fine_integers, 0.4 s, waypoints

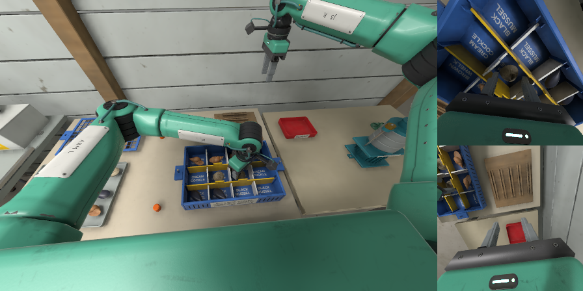R 678 -246 302, 1 0 -100, 100 1 1, 50. L 395 -120 56, 0 1 -100, -61 79 0, 52. Base. Camera 128 -8 581, 61 -6 -79, -9 -100 0
67753,-24645,30233,22116,22255,95,4978,39459,-11977,5624,-10185,29670,76,5204,0,0,0

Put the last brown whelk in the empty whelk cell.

67741,-24685,30235,22114,22251,95,4978,38825,-8476,11506,-10558,29529,87,5204,4,-4,-3
